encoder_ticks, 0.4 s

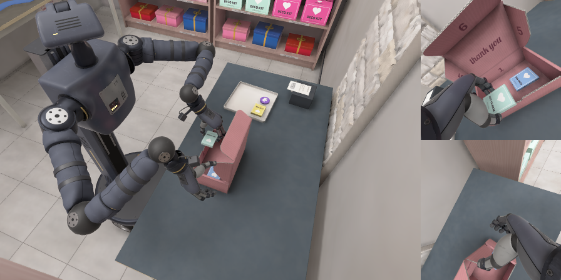R joints 67 43 -44 107 61 -97 146, 602 -184 251, 47 68 -56, 23 -71 -67, 81, tips 15 -1 124, 21 95 125, 4 95 125, -13 94 122, -28 95 107. L joints 79 37 -84 121 44 -88 83, 502 79 115, 2 -3 -100, -100 1 -2, 50, tips 15 -10 125, 23 -75 125, 6 -75 126, -10 -41 60, -22 -41 54. Torso joints 640. Base. Camera 733 -561 987, -21 57 -80, 93 36 1
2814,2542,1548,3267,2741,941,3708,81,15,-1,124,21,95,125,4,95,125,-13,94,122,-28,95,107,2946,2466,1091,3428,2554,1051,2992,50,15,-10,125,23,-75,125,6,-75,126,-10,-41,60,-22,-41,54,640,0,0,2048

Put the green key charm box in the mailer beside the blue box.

2812,2544,1549,3269,2742,943,3707,80,15,-1,124,21,94,125,4,95,125,-13,94,122,-28,95,107,2952,2413,1091,3277,2555,1107,2911,35,15,-17,124,24,-72,125,6,-73,125,-10,-41,59,-21,-41,54,641,0,0,2048
